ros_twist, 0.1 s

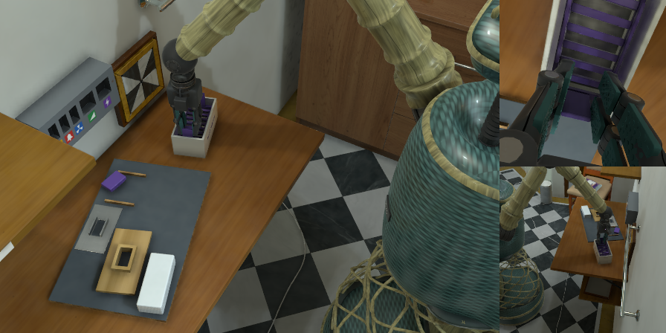R 703 -286 96, -1 0 -100, -99 11 1, 29. Camera 468 756 1142, 4 -65 -76, -100 -6 0

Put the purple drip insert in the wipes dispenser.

twist: {linear: {x: -0.006, y: -0.005, z: -0.088}, angular: {x: 0.00, y: 0.00, z: 0.00}}
gripper: {position: 0.024}
